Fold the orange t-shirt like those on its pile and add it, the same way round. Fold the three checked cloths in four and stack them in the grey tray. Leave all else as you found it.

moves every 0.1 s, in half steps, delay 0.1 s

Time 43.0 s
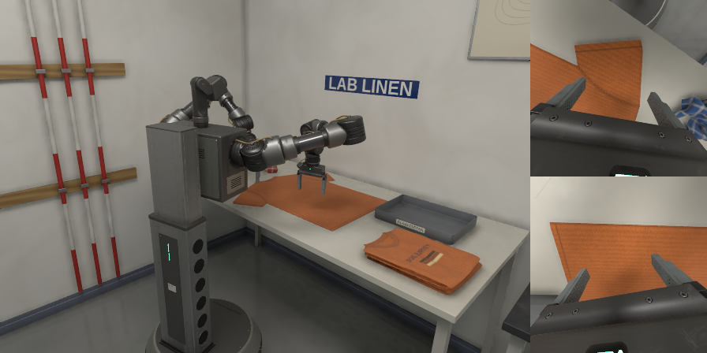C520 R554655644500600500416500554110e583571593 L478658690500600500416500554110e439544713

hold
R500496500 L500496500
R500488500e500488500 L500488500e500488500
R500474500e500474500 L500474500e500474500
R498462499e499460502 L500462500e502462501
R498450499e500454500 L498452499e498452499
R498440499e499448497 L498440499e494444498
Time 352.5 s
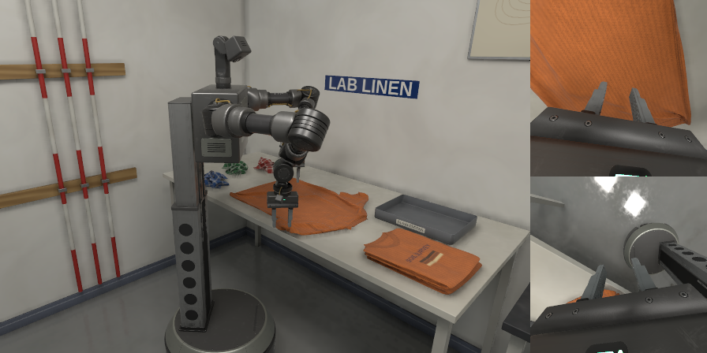C520 R516655553500600500400500497046e532551504 L534654674501600500400501497041e556557723

Re504480508
R497500497 L496500499500502500500
hold
hold
hold
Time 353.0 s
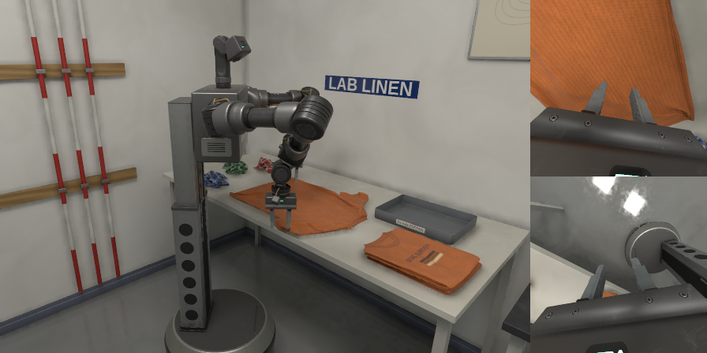C520 R515655551500600501400500501046e533545507 L532655675500600500400500502041e556558723

hold
hold
R500500500
hold
hold
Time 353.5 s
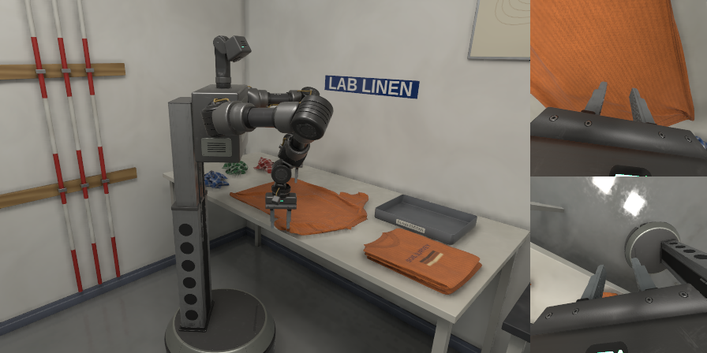C520 R515655551500600501400500501046e533545507 L532655675500600500400500502041e556558723

B500500502
B500500510
B500500522
R501498503 B500500535
B500500546
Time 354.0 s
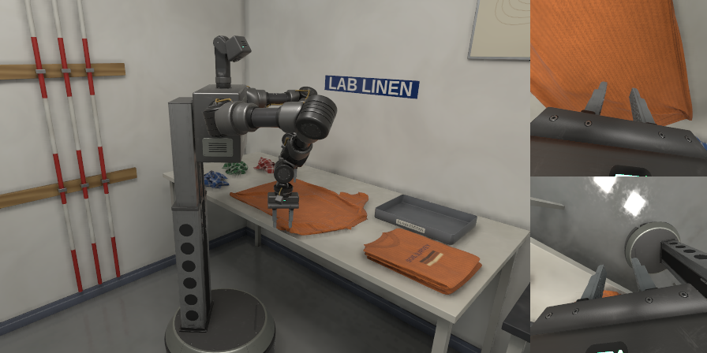C520 R518655554500600501400500498046e537545509 L530655678500600500400500498041e553558726

L499500504 B500500557
R501500503 B500500565
B500500572
L499500502500498500500 B500500578
R499500502 L499500502 B500500582
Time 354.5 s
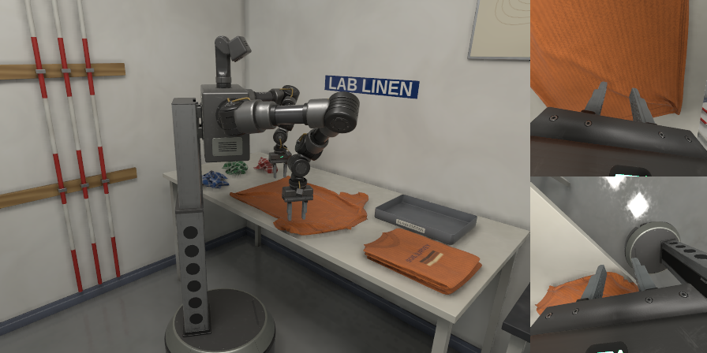C520 R533655572500600501403500476046e559545530 L518655696500600500403500476041e532558746

B500500583
B500500583
B500500581
B500500578
B500500571
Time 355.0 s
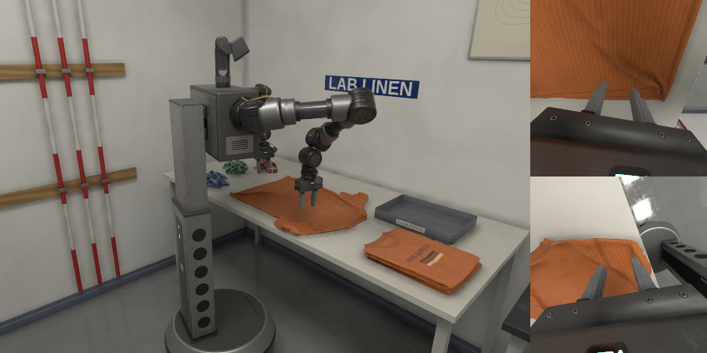C520 R546655600500600500414500449046e583545568 L496655714500600500414500448041e494558766

B500500565
B500500556
B500500547
B500500535
R499500496 B500500523
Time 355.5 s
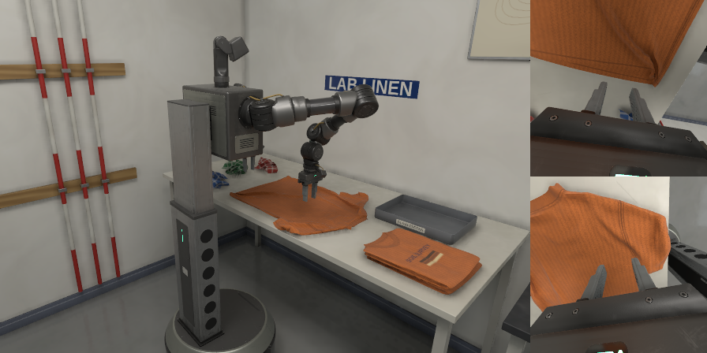C520 R550655621500600500426500432046e593545600 L477655723500600500427500432041e463558774

L503498497 B500500511
L503498497500502500500 B493500503
B479500500
R499498497500500500500 B462500500
B453500500
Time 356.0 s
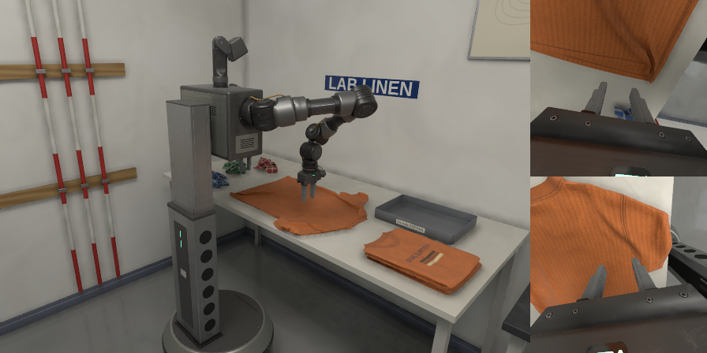C520 R546656620499600500429499430046e589545601 L470655719500600499428499430041e451558769

R490494492 B452500500
L495498496 B461500500
B476500500
hold
hold
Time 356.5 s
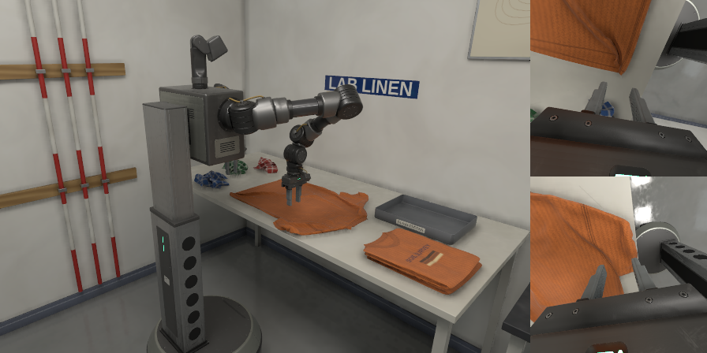C520 R532655607500600501429500430046e577545590 L456654707501600500428501430041e439558758

hold
hold
hold
hold
hold
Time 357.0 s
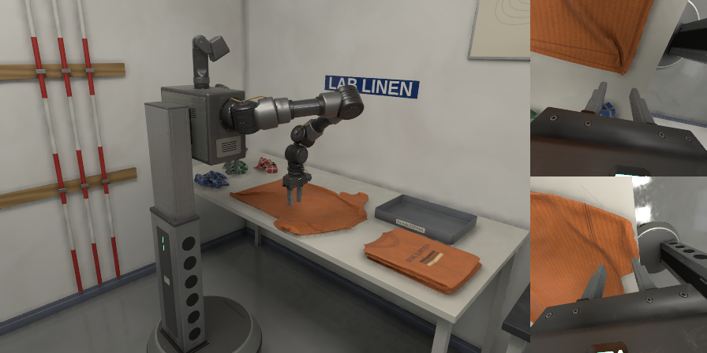C520 R532655608500600500429500430046e577545590 L457655707500600500428500430041e439558759

R503502503
hold
hold
hold
R498506493 L499508496
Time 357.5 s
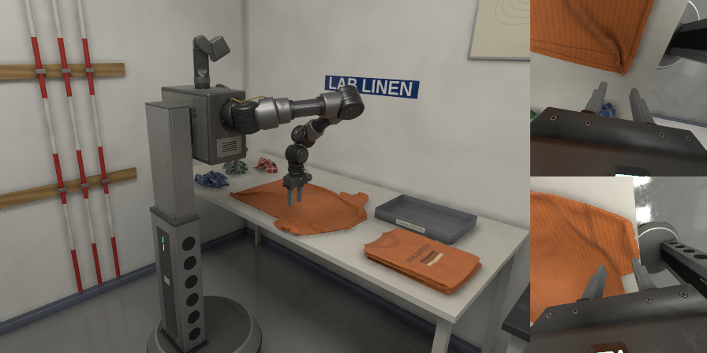C520 R532655608500600500429500430046e577545590 L457655708500600500428500430041e439558759

R500514487500502500503e506526479 L503522492500502500500
R500526477e510548461 L505542487
R499534468500504500500e512562445 L507554481500504500500
R499540463500504500500e508570433 L506564477500504500500
R497542463500506500500e503568433 L506564477500504500500
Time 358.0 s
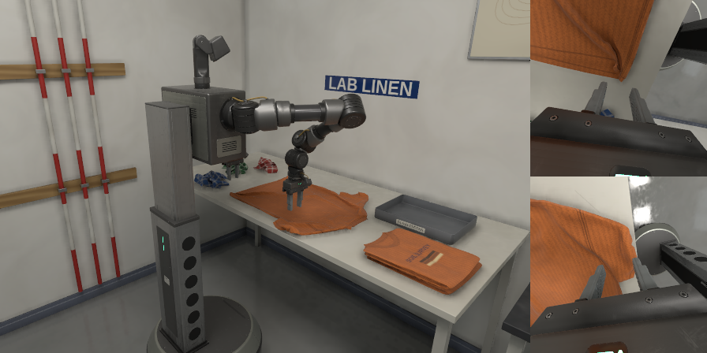C520 R532661603500600500427500432049e579556581 L458664704500600500427500432041e443567756

R498534470e500554441 L504552482500504500500
R499522480501502498500e501538458 L502534488
R500510489 L500518494
hold
hold
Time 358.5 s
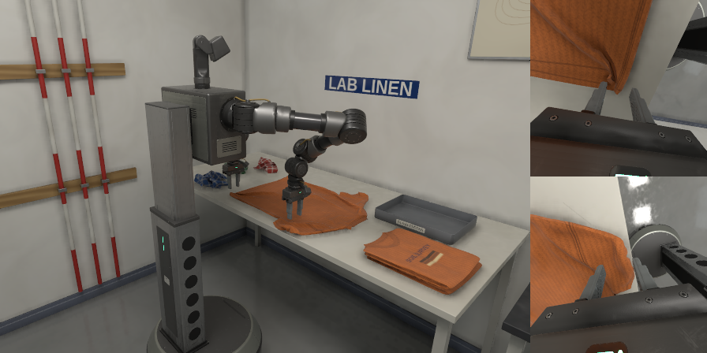C520 R532666598500600500426500433049e578564572 L459672701500600500426500433041e445575754

hold
hold
hold
R501502503
hold
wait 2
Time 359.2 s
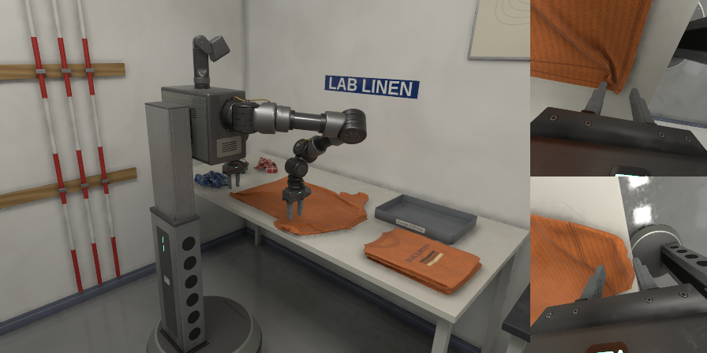C520 R532666598500600500426500433049e578564572 L459672702500600500426500433041e445575754

R499504497 L500504500
R499512497e497522484 L499508497500500500497
R498526495e494540475 L496516494
R498538495500500500497e492552469 L495522490
R496546492e490554469 L495528490500500500497
R498546495e486556467 L496530492
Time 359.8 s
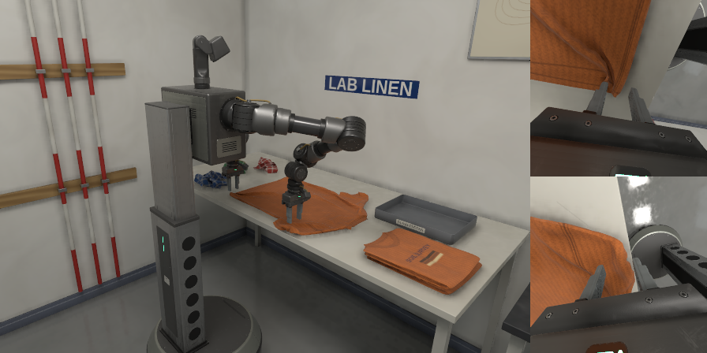C520 R532672598500600500426500433046e578570569 L458676700500600500426500433036e445577753

R497544497e486552467 L497530497
R500538500e485548471 L500526500
R500534500 L500522500
R501530498 L500520500
R500524500 L500516500
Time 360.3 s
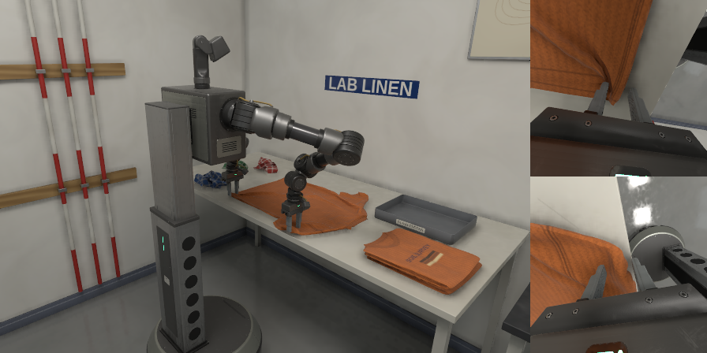C520 R531681597500600500426500433046e574582562 L458682700500600500426500433036e444583752

R498518499 L500514500
R499510502 L500508500
hold
R500502500 L500502500
hold
hold
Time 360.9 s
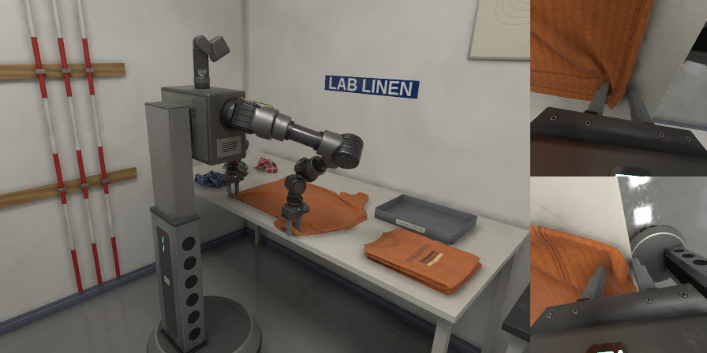C520 R531684597500600500426500433046e574584561 L458684700500600500426500433036e443585752

hold
R500500500500500500495 L500500500500500500496
R501500503
R503498503499500502490 L501500503500500500493
R504498506 L503500503
R507500505500500500494 L505500504500500500496
